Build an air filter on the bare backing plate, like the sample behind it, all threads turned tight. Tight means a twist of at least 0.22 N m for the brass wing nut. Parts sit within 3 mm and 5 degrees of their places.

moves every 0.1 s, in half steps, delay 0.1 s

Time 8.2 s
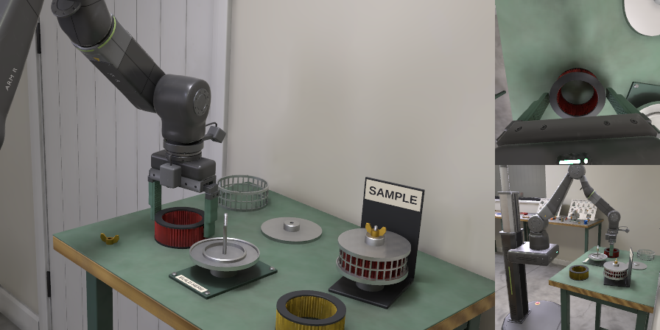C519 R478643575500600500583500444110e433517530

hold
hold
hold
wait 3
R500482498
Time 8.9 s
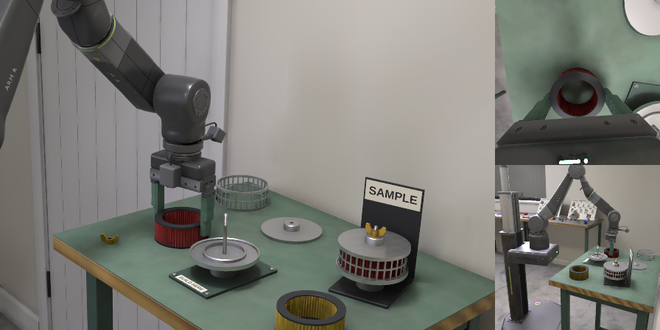C519 R477643575500600500583500444095e432517530

R500460496
R506432484
R515412470
R523408455
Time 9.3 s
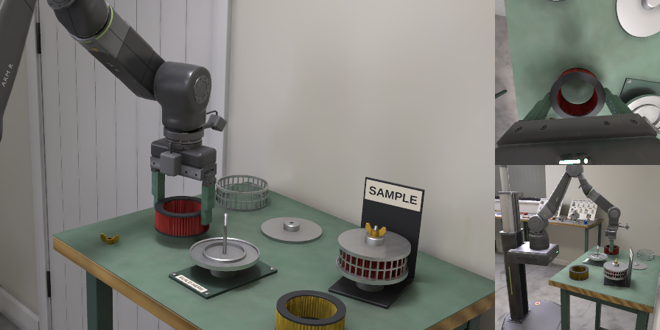C519 R478635574500600500583500444095e430513525

R529418441
R538432429
R542446419
R546464413
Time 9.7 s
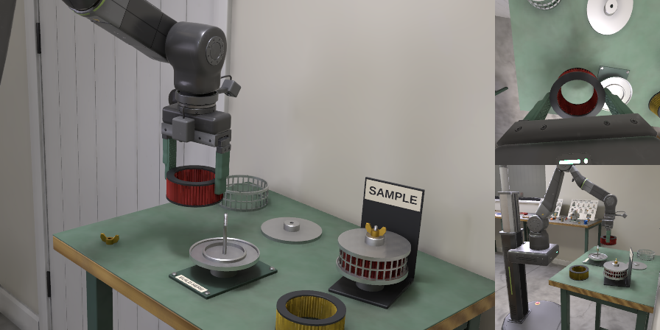C519 R485617562500600500583500444095e428505511

R546482411
R540508423
R529530441
R517536466
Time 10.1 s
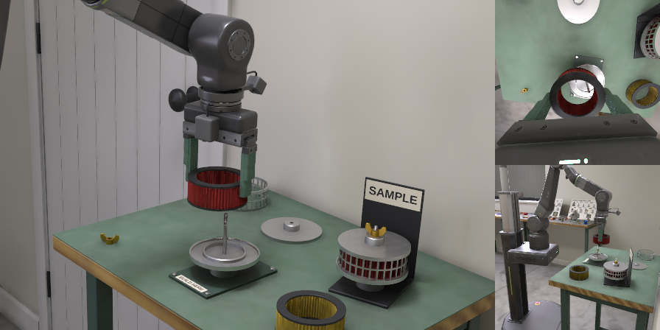C519 R495613544500600500583501444095e430503503

R506530484
R500518496
R498510498
hold
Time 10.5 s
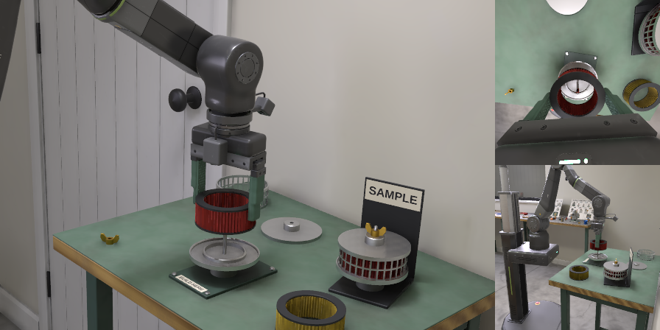C519 R497620539500600500583500444095e434504503

hold
hold
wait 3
R498510500
R498524498
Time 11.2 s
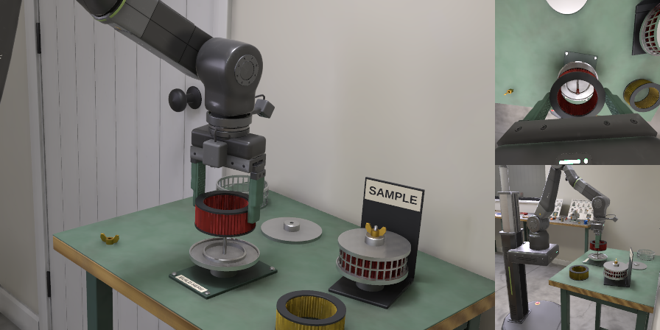C519 R497621539500600500583500444095e434504504

R498534498
R498536498
R500534498
R498530498
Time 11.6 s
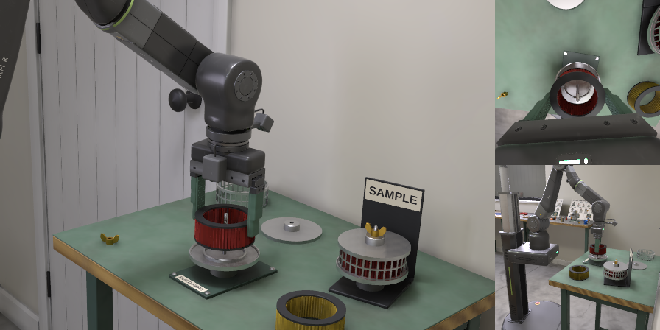C519 R497627539500600500583500444095e437506506

R498522498
R498514500
R498506500
hold
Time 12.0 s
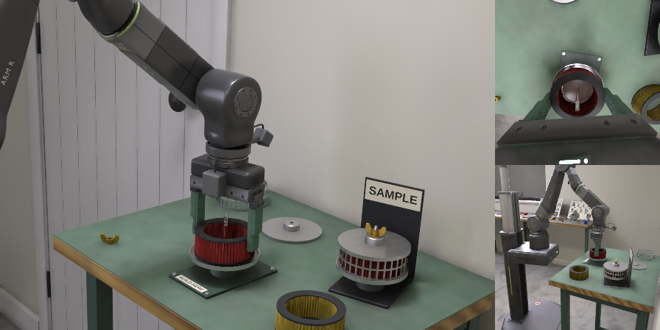C519 R497633539500600500583500444095e440508509

hold
R498498498500500500515
hold
hold
hold
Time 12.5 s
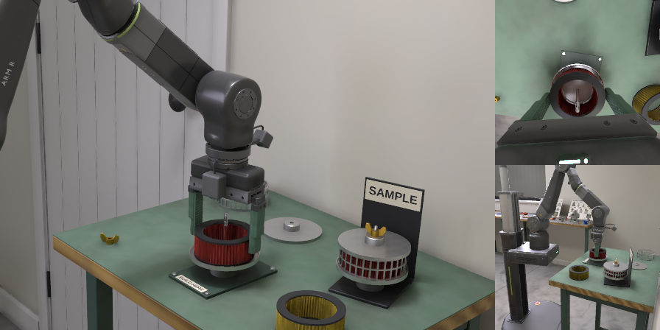C519 R497633539500600500583500444110e440508509

hold
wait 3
R498482500
R498462500
R498450510
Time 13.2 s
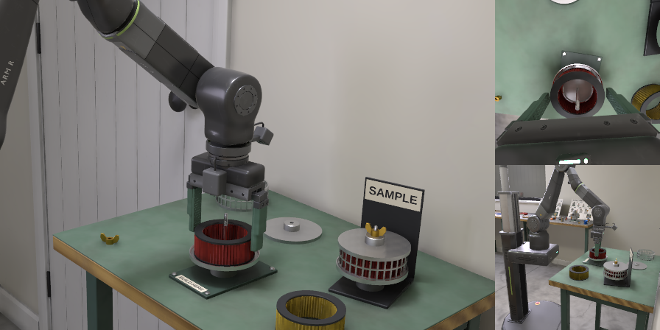C519 R497631539500600500583500444110e439508508

R499452524
R505466558
R508484588
R508496604
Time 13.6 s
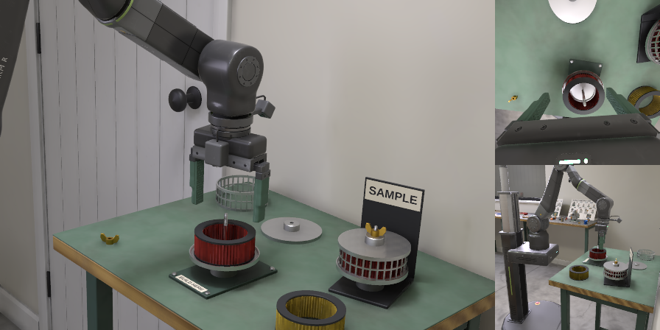C519 R498622548500600500583500444110e436506508

R507502606
R507504606
R507508606
R507510606
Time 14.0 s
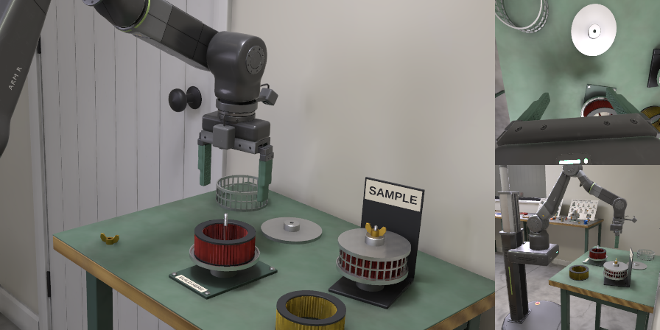C519 R500623572500600499583500444110e439514521

R507512606
R509512606
R510514604
R508518604
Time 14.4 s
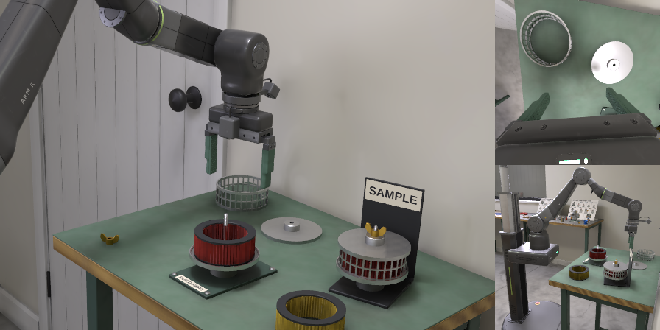C519 R502626595500600499583500444110e442525535

R508522602
R508524590
R506524572
R503522548
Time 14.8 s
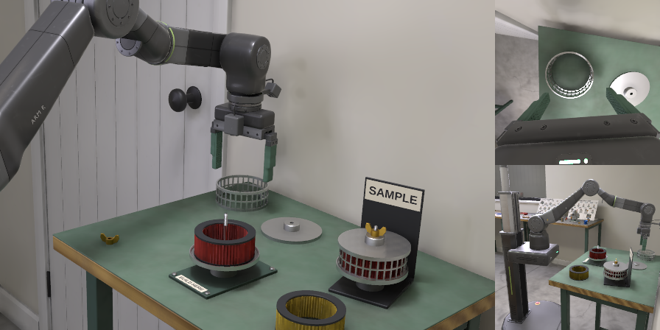C519 R503630614500600499583500444110e445541549

R501520528
R502512510
R500508500
hold
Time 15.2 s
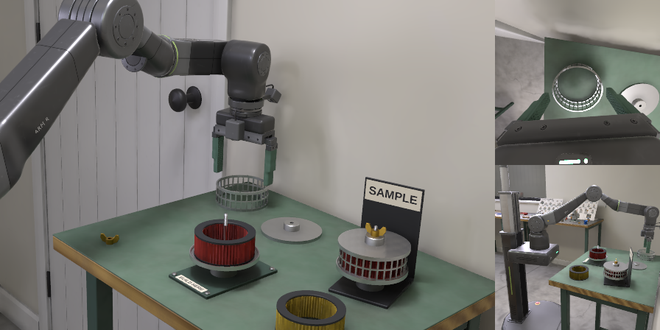C519 R504635622500600499583500444110e446550554

hold
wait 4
R498500500
R500504500
R500508500
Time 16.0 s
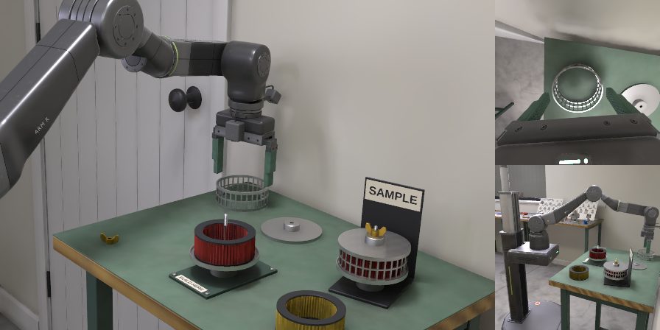C519 R504635622500600500583500444110e446550554

R500508500
R498508498
R498508498
R498510498
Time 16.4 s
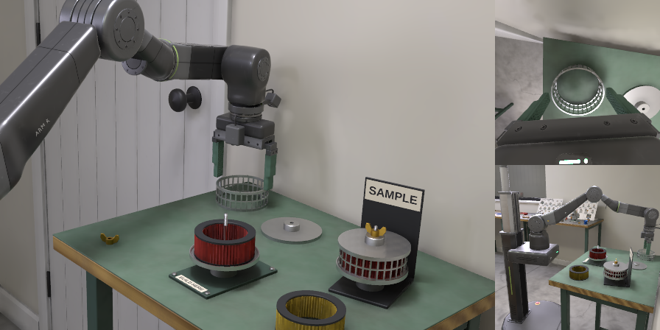C519 R504637622500600500583500444110e447551555

R500510498
R500510498
R500508498
R498508498
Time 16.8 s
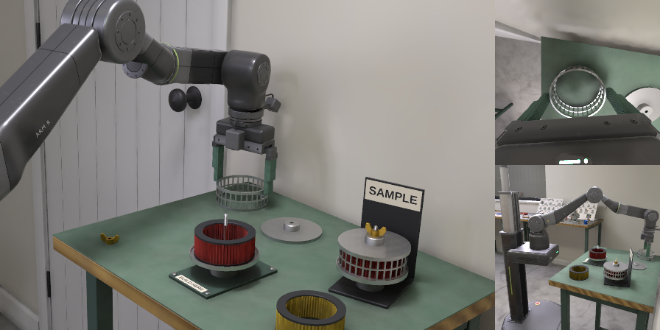C519 R504640622500600500583500444110e447552555

R498508498
R498508498
R500508498
R500504498
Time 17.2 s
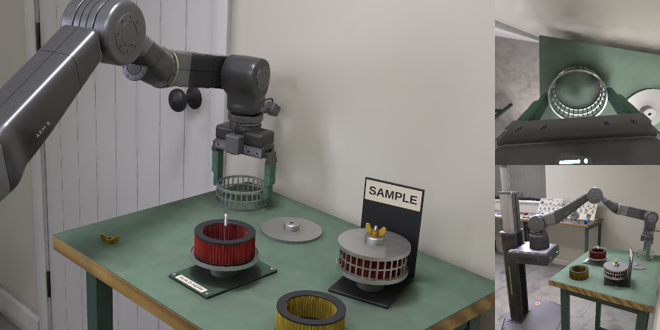C519 R504642622500600500583500444110e447553555

hold
R498498498500500498492
hold
hold
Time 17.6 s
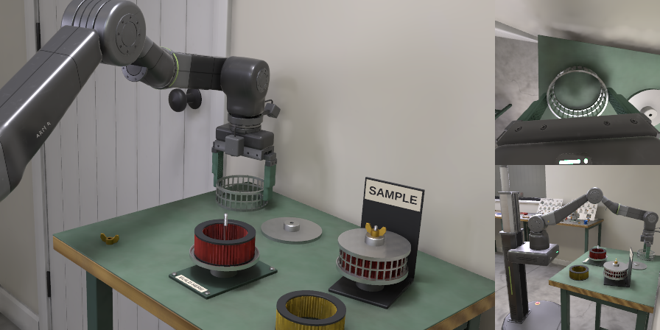C519 R504643622500600500583499444110e447553556

hold
hold
hold
R500498498502500500496
hold
